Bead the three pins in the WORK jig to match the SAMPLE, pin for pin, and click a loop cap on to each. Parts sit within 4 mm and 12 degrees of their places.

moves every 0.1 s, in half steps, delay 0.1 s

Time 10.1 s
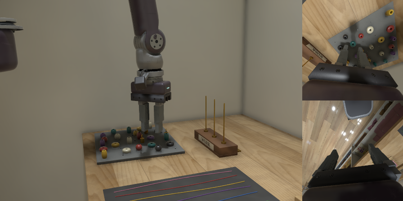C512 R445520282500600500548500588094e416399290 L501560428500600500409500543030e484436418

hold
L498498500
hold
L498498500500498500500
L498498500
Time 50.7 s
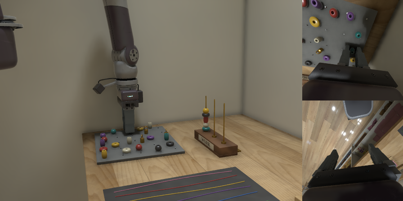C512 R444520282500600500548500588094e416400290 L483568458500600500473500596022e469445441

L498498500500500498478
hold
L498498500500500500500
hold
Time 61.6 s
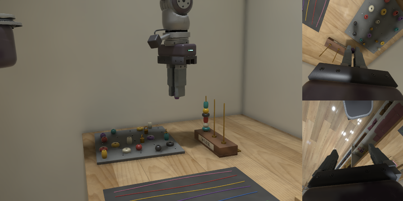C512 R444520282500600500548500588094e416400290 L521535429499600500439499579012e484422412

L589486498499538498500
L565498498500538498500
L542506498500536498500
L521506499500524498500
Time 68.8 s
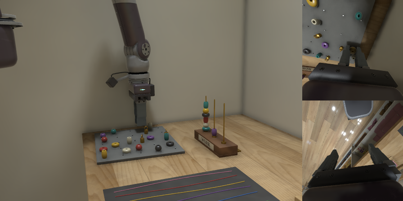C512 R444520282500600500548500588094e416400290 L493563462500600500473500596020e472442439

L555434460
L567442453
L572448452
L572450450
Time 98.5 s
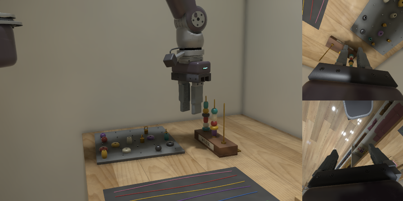C512 R444520282500600500548500588094e415400290 L526548428500600500434500575030e490434412

L457544499500462500500
L459540498500462498500
L464532497502464500500
L469524499502464500500
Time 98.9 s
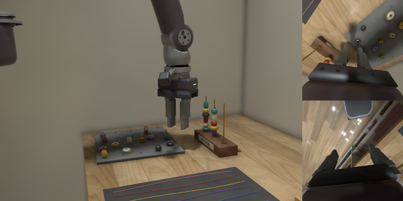C512 R444520282500600500548500588094e415400290 L518558428500600500416500554030e490438415

L478514499500466500500
L488506499500478500500
L494502500
hold
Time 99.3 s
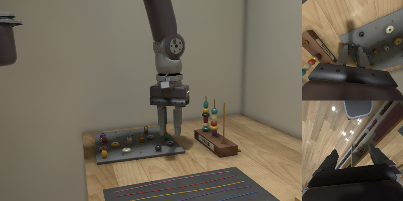C512 R444520282500600500548500588094e415400290 L513562428500600500406500534030e490440416

hold
hold
L496516499
L496534499
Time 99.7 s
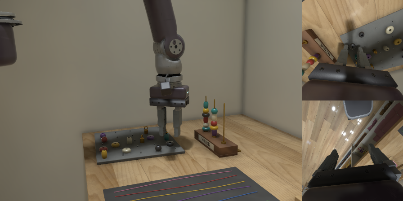C512 R444520282500600500548500588094e415400290 L513563428500600500406500533030e490441416

L496536499
L498522500500500498500
L498510500
hold
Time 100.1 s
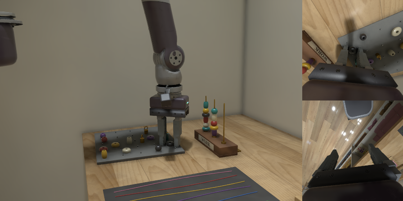C512 R445520282500600500548500588094e415400290 L513570428500600500406500533030e491447417

hold
L498498500500500500470
hold
hold
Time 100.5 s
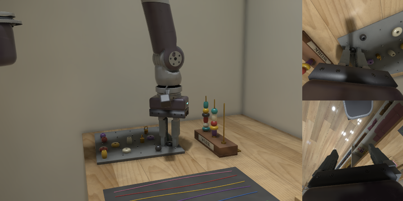C512 R444520282500600500548500588094e415400290 L513570428500600500406500533020e491447417

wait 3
L498484500
L500468500500502500500
L502448499500516500500
L509436498500530500500
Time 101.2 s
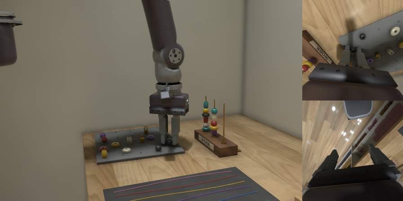C512 R445520282500600500548500588094e415400290 L513567428500600500406500534020e491444417

L516428500500536500500
L523424500500536500500
L531424501500536502500
L537428501498536501500
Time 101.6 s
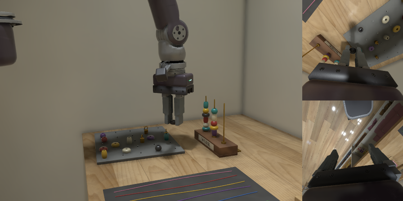C512 R444520282500600500548500588094e415400290 L517552428501600501417500555020e488433414

L541430500498538500500
L545432501500538500500
L551440501500536500500
L558452500500536500500
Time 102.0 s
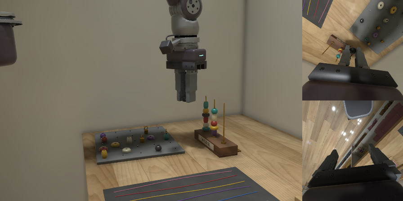C512 R444520282500600500548500588094e415400290 L526538428500600500435500576020e487425411

L562472501500536500500
L560490501500536500500
L545502501499538498500
L529506501499536498500
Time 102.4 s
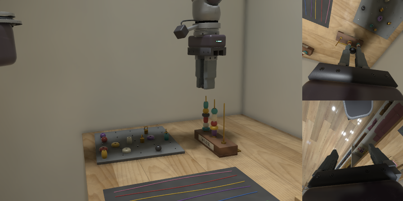C512 R445520282500600500548500588094e415400290 L539531428499600500457500590020e491428409

L513504499500522498500
L502500499
hold
hold
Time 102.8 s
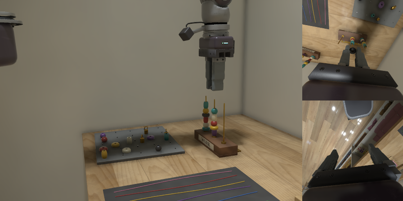C512 R444520282500600500548500588094e415400290 L543533429500600500474500597020e492432409

hold
L498512500
L498526500
L498528500
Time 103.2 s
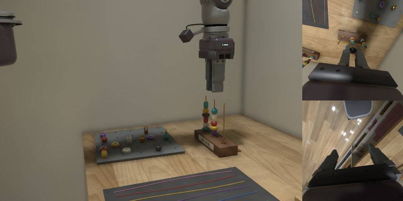C512 R444520282500600500548500588094e415400290 L543535429500600500474500596020e493432410

L498522500
L496518499
L496512499
L498504500
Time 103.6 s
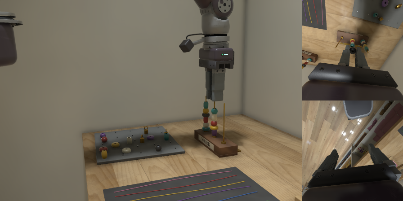C512 R445520282500600500548500588094e415400290 L543540429500600500473500596020e494436410

hold
hold
hold
L498508500
L496516499
